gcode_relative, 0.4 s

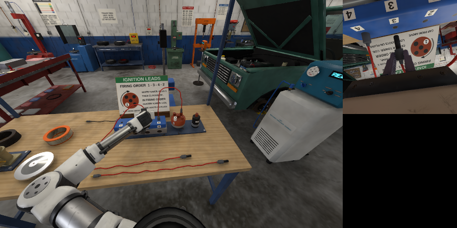R 862 148 187, 85 16 -51, -18 98 1, 20. Base. Camera 257 -3 655, 79 -3 -62, -4 -100 0

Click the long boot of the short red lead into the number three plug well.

G91 G1 X18.0 Y3.5 Z-10.4 A0.0 B0.0 C0.0 S0.0
